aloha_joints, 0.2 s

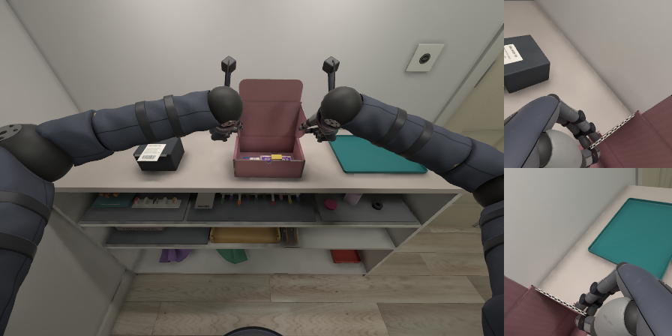R joints 83 48 -71 110 46 -91 149, 631 -211 962, 63 44 -64, 32 -90 -30, 1, tips 15 38 125, 24 53 126, 6 55 125, -10 42 56, -22 41 51. L joints 96 19 -88 94 50 -86 159, 651 -1 963, 55 -54 -64, -47 -83 30, 3, tips 16 -38 124, 23 -56 126, 6 -56 126, -10 -43 56, -22 -42 51. Torso joints 552. Base. Head -5 43. Camera 132 -6 1269, 73 -6 -68, -8 -100 0
[1.670, 0.330, -1.529, 1.639, 0.869, -1.502, 2.784, 0.03, 0.016, -0.038, 0.124, 0.023, -0.056, 0.126, 0.006, -0.056, 0.126, -0.010, -0.043, 0.056, -0.022, -0.042, 0.051, 1.448, 0.835, -1.239, 1.923, 0.796, -1.586, 2.596, 0.01, 0.015, 0.038, 0.125, 0.024, 0.053, 0.126, 0.006, 0.055, 0.125, -0.010, 0.042, 0.056, -0.022, 0.041, 0.051, 0.552, 0.000, 0.000, 0.000, -0.079, 0.746]

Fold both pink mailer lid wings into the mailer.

[1.592, 0.313, -1.537, 1.720, 0.668, -1.545, 2.931, 0.00, 0.016, -0.049, 0.121, 0.022, -0.049, 0.124, 0.006, -0.048, 0.123, -0.010, -0.043, 0.056, -0.021, -0.041, 0.052, 1.401, 0.839, -1.301, 2.015, 0.615, -1.566, 2.771, 0.00, 0.018, 0.051, 0.121, 0.022, 0.045, 0.123, 0.006, 0.048, 0.122, -0.010, 0.042, 0.057, -0.021, 0.040, 0.052, 0.552, 0.000, 0.000, 0.000, -0.079, 0.746]
